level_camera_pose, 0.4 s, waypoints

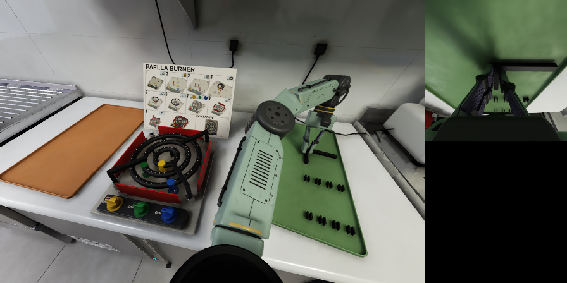R 390 459 453, -14 93 -34, 93 0 -38, 12. Base. Head 11 43. Camera 488, 0 68 73, 100 0 0
R598615363486593466593500462012 B500500500 E500500

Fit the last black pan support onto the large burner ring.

R575587366484593467590500456000 E499500
